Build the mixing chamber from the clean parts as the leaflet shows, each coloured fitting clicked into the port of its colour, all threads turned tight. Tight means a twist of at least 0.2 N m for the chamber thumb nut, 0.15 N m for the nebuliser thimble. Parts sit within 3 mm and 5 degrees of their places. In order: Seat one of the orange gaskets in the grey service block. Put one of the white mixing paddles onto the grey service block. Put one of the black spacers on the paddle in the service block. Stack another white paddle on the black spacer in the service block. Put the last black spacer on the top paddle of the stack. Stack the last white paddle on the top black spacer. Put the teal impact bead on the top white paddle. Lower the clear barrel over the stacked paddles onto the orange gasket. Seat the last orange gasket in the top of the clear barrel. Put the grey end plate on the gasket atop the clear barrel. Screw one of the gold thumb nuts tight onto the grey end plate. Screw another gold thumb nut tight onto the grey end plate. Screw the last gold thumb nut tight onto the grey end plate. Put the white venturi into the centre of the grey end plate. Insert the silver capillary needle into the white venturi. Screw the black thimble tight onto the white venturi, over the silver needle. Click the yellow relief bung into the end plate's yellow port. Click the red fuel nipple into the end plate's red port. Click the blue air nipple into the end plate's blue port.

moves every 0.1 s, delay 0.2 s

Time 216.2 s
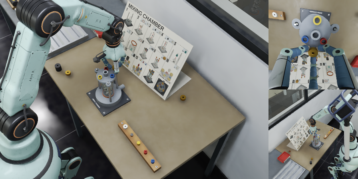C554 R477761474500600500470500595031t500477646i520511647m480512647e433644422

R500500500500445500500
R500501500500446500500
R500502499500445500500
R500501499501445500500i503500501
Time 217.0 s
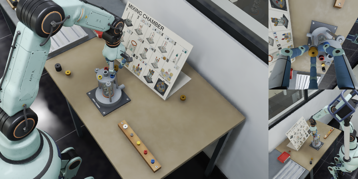C554 R477761474500600500408500461031t500477646i521511647m480512647e433644422

Rt500504500i499500499
Rt500502499i496498498m505497498
Rt500505497i491495496m509494495
Rt500508496i488493494m512492493
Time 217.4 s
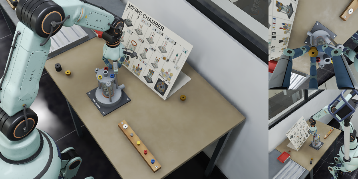C554 R477761474500600500420500440024t500480647i518510647m483510648e433644422

R500500500500504500500t500508496
R500499500500523500500m511494494
R500499500500544499500i489495495
R500499500500554499500
R500499500500555500500
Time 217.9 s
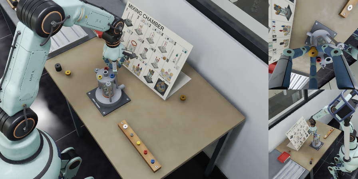C554 R477761474500600500412500453022t500481646i517508646m484509647e433644422

R500499500500555500500
R500499500500555500500
R500500500500556500500i488498495
R500500499500556500500
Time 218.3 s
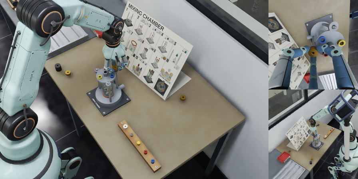C554 R477761474500600500405500532021t500481646i518507646m485510646e433644422

R500499499500554499500
R500499500500556499500
R499499500500556500500
R499499500500555500500
